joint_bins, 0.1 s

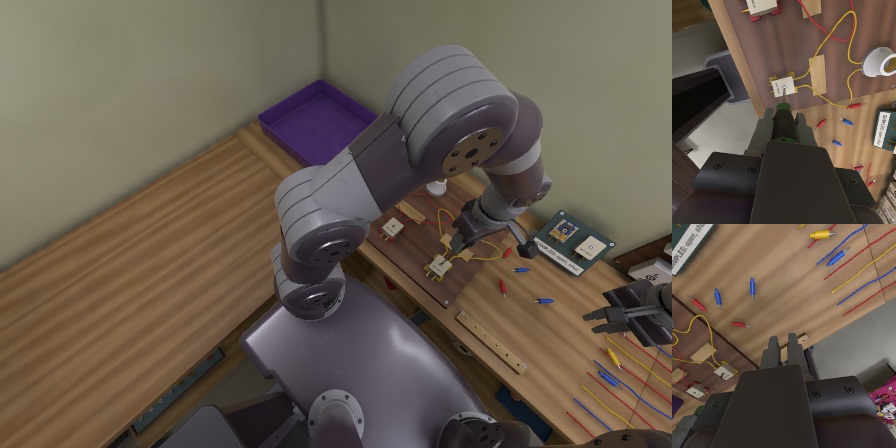R joints 10 13 26 99 0 42 17, 426 -255 172, 0 0 -100, -45 -89 0, 14. L joints -26 11 24 103 0 41 91, 381 31 175, 0 0 -100, 91 -42 0, 31. Torso joints 706. Base. Camera -12 46 749, 34 34 -88, 71 -70 0

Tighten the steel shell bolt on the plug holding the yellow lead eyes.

128 128 128 128 128 128 128 38 128 128 128 128 128 128 165 56 128 128 128 128
